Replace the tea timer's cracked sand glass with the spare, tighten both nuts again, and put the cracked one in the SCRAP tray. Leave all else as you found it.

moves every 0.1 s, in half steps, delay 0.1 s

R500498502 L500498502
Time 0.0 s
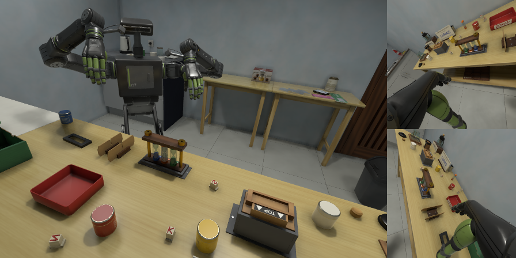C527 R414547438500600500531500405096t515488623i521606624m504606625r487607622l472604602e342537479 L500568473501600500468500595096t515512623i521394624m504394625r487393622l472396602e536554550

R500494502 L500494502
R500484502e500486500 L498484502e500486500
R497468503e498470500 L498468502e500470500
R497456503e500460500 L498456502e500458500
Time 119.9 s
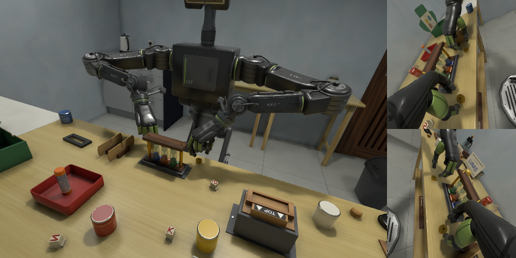C527 R463601417500600500549500413036t515521625i524572626m506572625r490540566l478539560e388543480 L514600396500600500598500522034t515478624i523429626m506429625r490460566l478461560e613540397

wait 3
L500498502
hold
hold
L500498502
hold
hold
R500510502 L499510504
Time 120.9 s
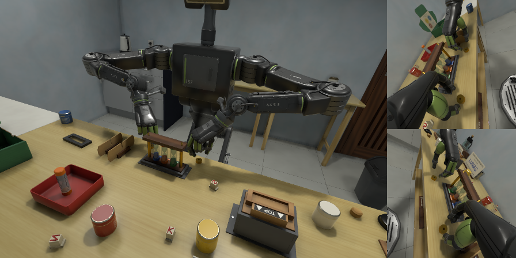C527 R463601417500600500549500413036t515521625i524572626m506572625r490540566l478539560e388543480 L514600396500600500598500522034t515478624i523429626m506429625r490460566l478461560e613541397

R502522502 L499522506
R502530502 L499532506
R500532502 L499534504
R500526502 L500528502
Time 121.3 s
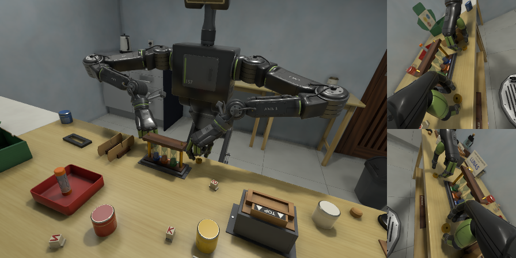C527 R463607417500600500549500413036t515521625i524572626m506572625r490540566l478539560e388546480 L513606397500600500598500522034t515478624i523429626m506429625r490460566l478461560e613543396

R502518502t500506500i500494500m500496500 L502518502t500494500i500506500m500505500
R502508502 L502508502
R500502502t500505500i500494500m500496500 Lt500494500i500506500m500505500
Rt500505500i500494500m500496500 Lt500495500i500506500m500505500
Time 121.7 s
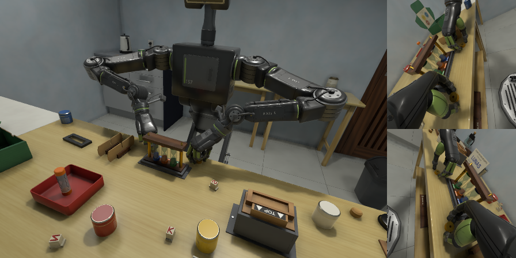C527 R463610417500600500549500413026t515526625i524567626m506568625r490540566l478539560e388548480 L513610397500600500598500522025t515473624i524434626m506433625r490460566l478461560e612545396

Rt500505500i500494500m500496500 Lt500495500i500507500m500505500
Rt500505500i500494500m500496500 Lt500501500i500501500m500505500
Rt500499499i500499499m500495500 Lt501495499i500503499m500502499r500500499
Rt501505499i499496499m500499500 Lt501488497i499505498m500503498r500500497l501500498
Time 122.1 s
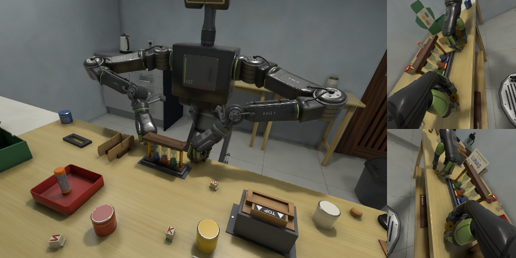C527 R463610417500600500549500413020t515528625i524562626m506564625r490540566l478539560e388548480 L513610397500600500598500522021t515473625i524437626m506437626r490460566l478461560e612545396

R502496502t501512497i499494498m500498499r500501498l501501498 L502496502t502482495i499508497m500505497
R502480502t502516496i499493498m500497498r500500497 L500480502r500500497l501500497
R502460502m500495498r500500497l501501497 L500460502i498509497m500507497r500500497
R500436502i499491497r500500497 L500436502r500500497l501500497
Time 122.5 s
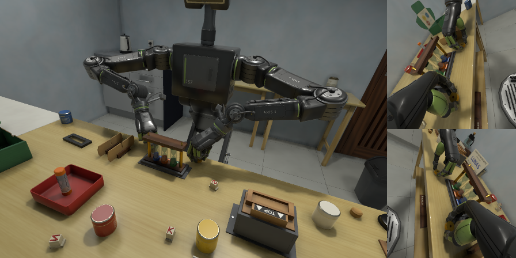C527 R463606417500600500549500413018t515530624i524562626m506564625r490540563l479540557e388546480 L513606397500600500598500522018t515470624i524437626m507437625r490460562l479461556e612544396

R500414502m500494497r500500497l500500498 L502416500r500500497
R500404502r500500497l500500498 L500404502
R502402500e497444495 L498402502r500499497l500500498e502452498
R501402494t502515496r500500497l500501498e497464495 L495402497e495450497
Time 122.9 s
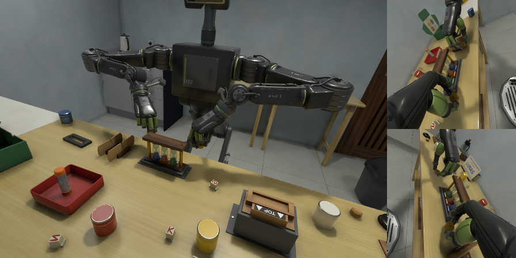C527 R463590417500600500549500413018t515530624i525562626m506563625r490540560l479540555e387540481 L513589397500600500597500522018t515471624i524437626m507437625r490460560l479461554e614538397

R503406484e506454483 L486408489e486456491
R507432457r500501498l500501498e513454460 L463434472500500500500r500499498l500499499
R511458429t502516495l500501498 L443460453
R513486421i498491497r499501499 L439486448
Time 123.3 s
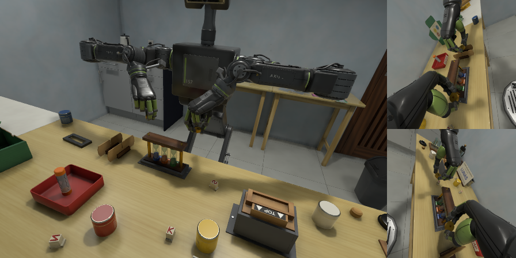C527 R464573411500600500549500413018t515530624i525562626m506563625r491541558l478541553e388529476 L508573393500600500597500522018t515471624i524437626m507437625r490459557l479460552e610529394

R511496429r499501499 L444496455r499499499l500499499
R508502451 L461502471
R506500471 L477500483
Rt502515496m500494498r500502499l500500499 L491498494
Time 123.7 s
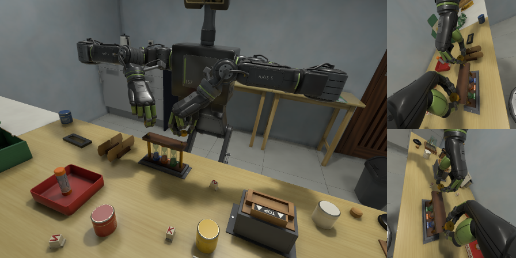C527 R466572397500600501549500413018t515530624i525562626m506564625r490542557l478542552e393529464 L497572384500600501597499522018t515471624i524437626m507437625r490458556l478459551e598528388

R500498498
L500498502
hold
hold
hold
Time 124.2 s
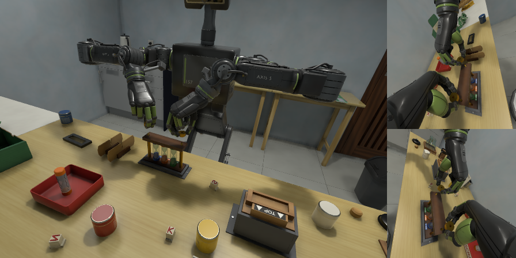C527 R466572396500600500549500413018t515530624i525562626m507564625r490543556l478542551e394529463 L496572383500600500597500522018t515471624i524437626m507437625r490458556l478459551e597528387

hold
R499496504
hold
R499498504
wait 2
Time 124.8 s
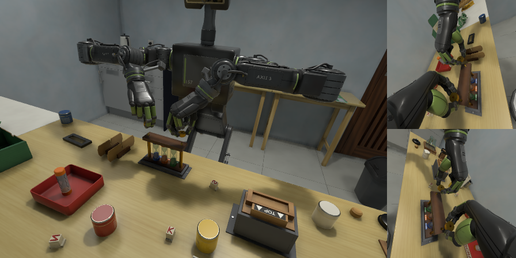C527 R466572396500600500549500413018t515530624i525562626m507564625r490543556l478542551e393529464 L497572383500600500597500522018t515471624i524437626m507437625r490458556l478459551e597528387

R502512502 L500512500
R502524502 L500524500
R502526502 L502528502
R502520502 L502520502e500504500
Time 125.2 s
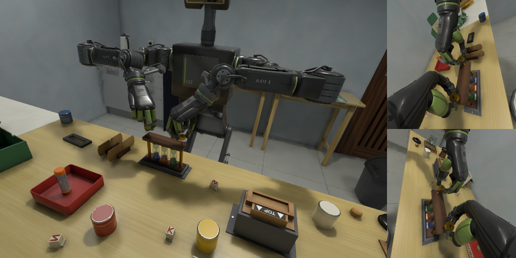C527 R466576396500600500549500413018t515530624i525562626m507564625r490543556l478542551e393531464 L496576383500600501597500522018t515471624i524437626m507437625r490458556l478459551e597530387

R502510502 L502510502
R502502502
Lt503484496m499507498r500499500l500499500
L500498502
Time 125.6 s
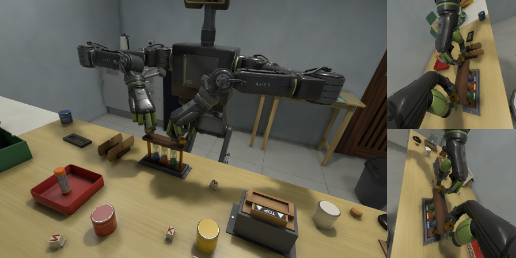C527 R466578396500600500549500413018t515530624i525562626m507564625r490543556l478542551e393532464 L497578383500600500597500522018t515471624i524437626m507437625r490458556l478459551e597530387

Rt503516495
R500500502 L500500502
R500502502 L500502502
R500504502 L502504502
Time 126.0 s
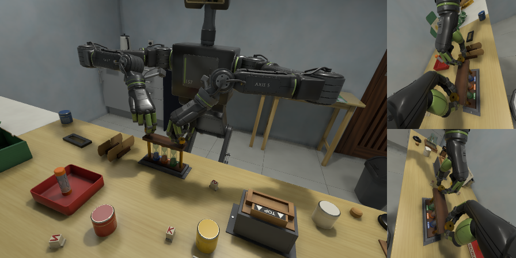C527 R466579396500600500549500413018t515530624i525562626m507564625r490543556l478542551e393532463 L496578383500600500597500522018t515470625i524437626m506437625r490457556l478458551e597530387

R502504502 L502504500
R502496502 L500498502
L500494502
hold
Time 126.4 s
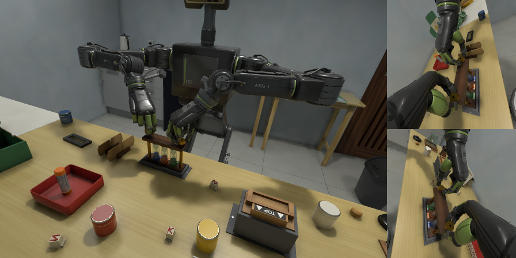C527 R466579396500600500549500413018t515530624i525562626m507564625r490543556l478542551e393533464 L496579383500600500597500522018t516471625i524437626m506437625r490457556l478458551e597531387

hold
hold
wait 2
R500500502
R500502502
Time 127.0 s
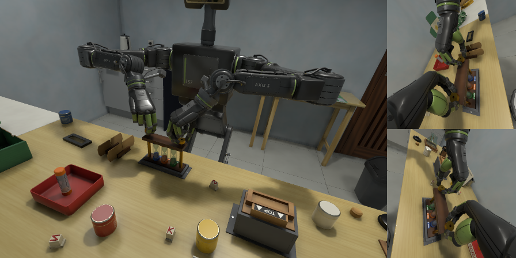C527 R466579396500600500549500413018t516530624i525562626m507564625r490543556l478542551e393533464 L496579383500600500597500522018t516471625i524437626m506437625r490457556l478458551e597531387

R500504502
R502504502
R502502502
R502502502
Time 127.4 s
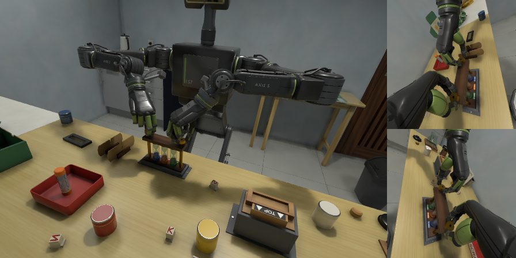C527 R466580396500600500549500413018t516530624i525562626m507564625r490543556l478542551e393533464 L496579383500600500597500522018t516471625i524437626m506437625r490457556l478458551e597531387

hold
Lt501484495i499509498
hold
hold
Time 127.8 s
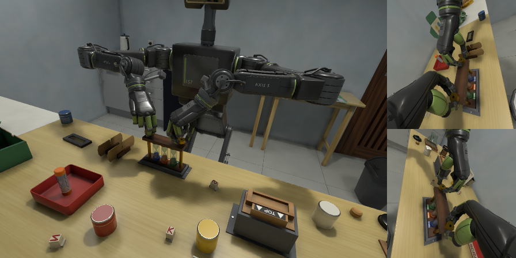C527 R466580396500600500549500413018t515530624i525562626m507564625r490543556l478542551e393533464 L496579383500600500597500522018t515470625i524437626m506437625r490457556l478458551e597531387

L500498500
hold
L502498500
L504500501
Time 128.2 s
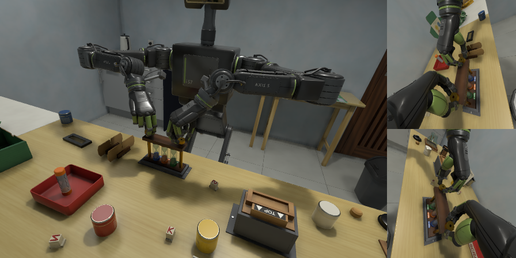C527 R466580396500600500549500413018t515530624i525562626m507564625r490543556l478542551e393533464 L496579383500600500597500522018t515470625i524437626m506437626r490457556l478458551e597531387

hold
L503500503
L501500504
hold
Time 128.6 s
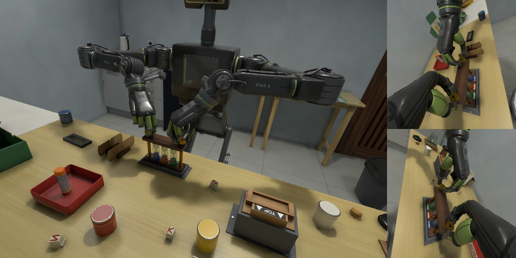C527 R466580396500600500549500413018t515530624i525562626m507564625r490543556l478542551e393533464 L497579383500600500597500522018t515470624i524437626m506437626r490457556l478458551e597531387

L499500504
L497498503
hold
L498498502
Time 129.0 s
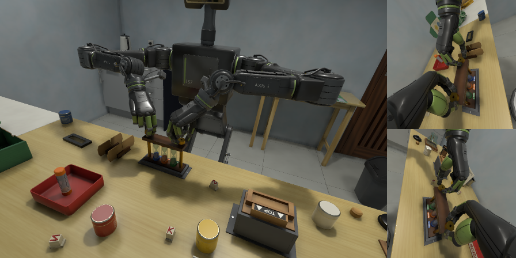C527 R466580396500600500549500413018t515530624i525562626m507564625r490543556l478542551e393533464 L496579383500600500597500522018t515470624i524437626m506437626r490457556l478458551e597531387

L498498500
L498500498
hold
L500500498
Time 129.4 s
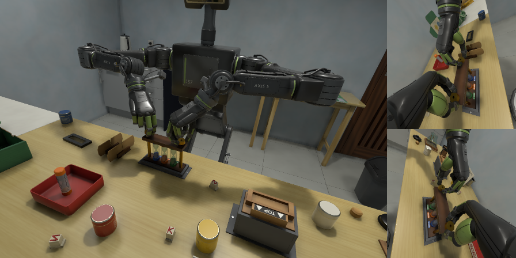C527 R466580396500600500549500413018t515530624i525562626m507564625r490543556l478542551e393533464 L496579383500600501597500522018t515471625i524438626m506438625r490457556l478458551e596531387

R502498502
L502498498
L504500499
hold
L504500501
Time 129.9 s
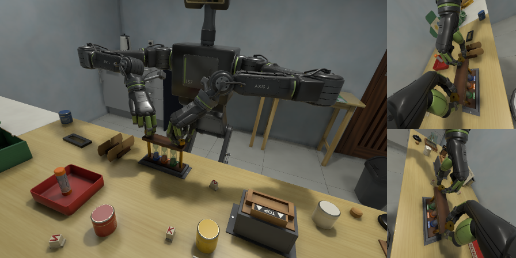C527 R466580396500600500549500413018t515530624i525562626m507564625r490543556l478542551e393533464 L496580383500600501598500522018t515471625i524438626m506438625r490457556l478458551e597531387

L502500500
L500500500
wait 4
L502502500
L502504500
hold
L502498500t503484495i498509497m500504498
hold
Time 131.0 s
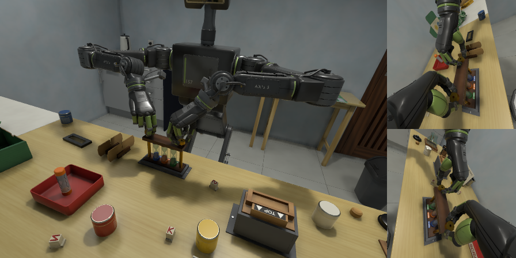C527 R466580396500600500549500413018t515530624i525562626m507564625r490543556l478542551e393533464 L496580383500600500598500522018t515471624i524438626m506438625r490457556l478458551e597531387

L500498500
hold
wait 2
R502498502500534500500e507520487 L500498502498534500500e498500498
R502498502500570500500 L500500502498570502500
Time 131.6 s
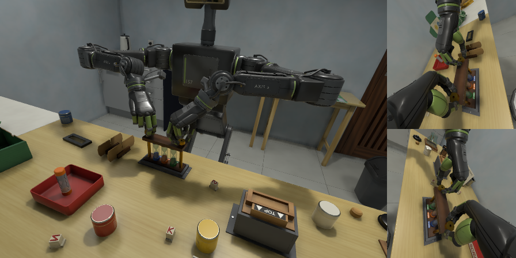C527 R466580396500600500547500412018t515530624i525562626m507564625r490543556l478542551e393533464 L496580383500600500598500520018t515471624i524438626m506438625r490457556l478458551e597531387

R502498500500590502500t503515496i497490497m500493497 L498500500500588502500e471546490
R502498500500594502500 L500498500500594502500
R502498500500598502500e553484425 L500498502500598502500t500484496i498511497e470524489
R500498500500598502500 L498498502500598502500e426520482
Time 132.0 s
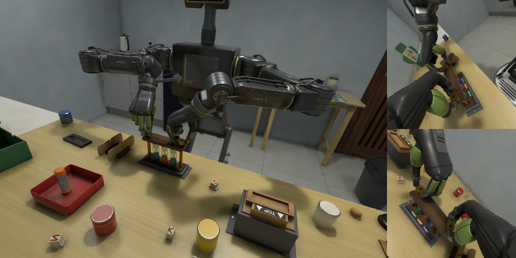C527 R466581396501600500483500401018t515530624i524562626m507564625r490543556l478542551e399536454 L497580383500600500590500456018t517470624i524437626m506438625r490457556l478458551e592538385

R500498498500600502500e572462423 L498498502500600500500
R500498498500598502500t503514496i499491497m499494498e573434434 L499500504500598500500t499486496i498511497m500504499
R498498500500570502500t501506499i499496499m500497499e556432459 L501500504500570500500t500494499i499505499m500502500
R498496502500530502500t500499500i500501500m500501500e528454485 L502500502500530500500t501500500i500499500m500499500
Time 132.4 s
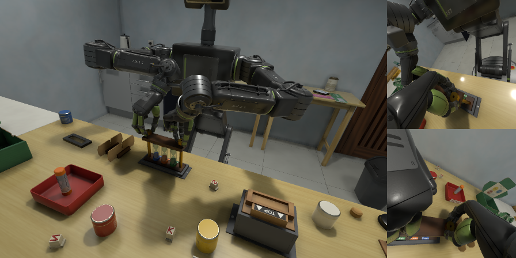C527 R466581396501600500423500436018t515530624i524562626m506564625r490543556l478542551e413527439 L496580383500600500540500408018t516471625i524437626m506438625r490457556l478458551e575541382

R498496502t500498500i500503500m501503500 Lt501502500i500497500m500498500
R498496502502498500500t501496500i500505500m500505500e499482504 L502498502498498498500t501504500i500495500m500496500
R498496502502466500500t501497499i500507499r500499502l500499501e481480521 L502498502498468498500t500505500i499493499m500494500r500502502l500501501
R500496502500424500500i500505500r500498506l501498505 L502498502500424500500t499503500i499496499m500494500r500501504l501502505
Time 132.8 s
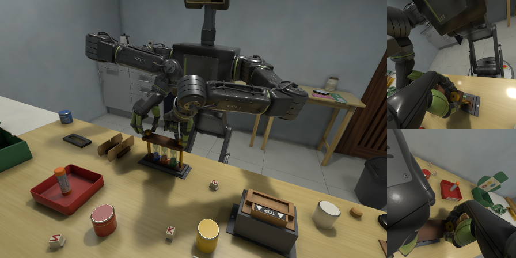C527 R466580395500600500421500438027t515525625i524566626m507568625r490543556l478542551e416520438 L496580383500600500537500407025t517474625i525433626m506434625r490457556l478458551e572540381

R501496504500398500500i500502500r500499504l501499504 L502498502500396500500i499499499m500498500r500501503l500501503e589492513
R501496506500390498500r500499506l501498504 L501496504500390500500t499500500i500501500r500501506l501501505
R501498506498394498500r500499505l501498503 L501496504502398500500i500501500l501501504
R499496504498404498500r500498503 L499496504502406502500r500501505
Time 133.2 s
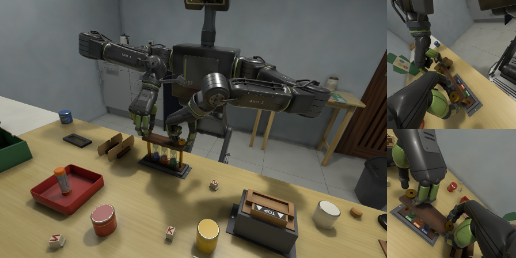C527 R466580396500600501483501402030t515524624i524569625m507569625r490541563l479539556e403521451 L497580383501600499590499456030t516476625i524430626m506431625r490460562l478460557e588539384

R500498502498412498500t500500501r500500502l500500502e464510556 L500500502500412500500i500501500r500500502
R500498500500418498500r500500501 L502500502500418500500r500500502l500500501e519480506
R500498500500420500500r500500501 L502500502502422500500t499499499r500500501
R500498500498424498500l500501501 L502500502502424498500
